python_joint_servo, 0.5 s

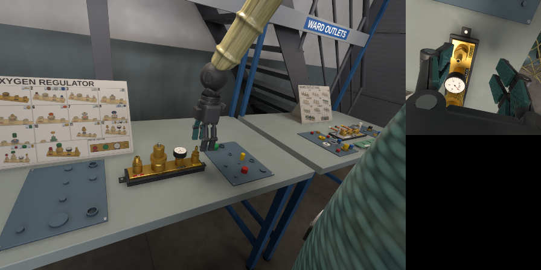R joints 146 3 11 122 -18 -26 130, 615 -144 1014, 0 1 -100, -96 27 0, 71. Torso joints 699. Camera 181 255 1334, 66 -60 -45, -61 -78 14
arm.servo_j([2.555, 0.044, 0.196, 2.131, -0.318, -0.453, 2.272])
arm.gripper.move(0.071)
torso.move(0.699)

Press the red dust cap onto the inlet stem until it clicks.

arm.servo_j([2.583, 0.313, 0.111, 2.292, -0.831, -0.429, 1.592])
arm.gripper.move(0.079)
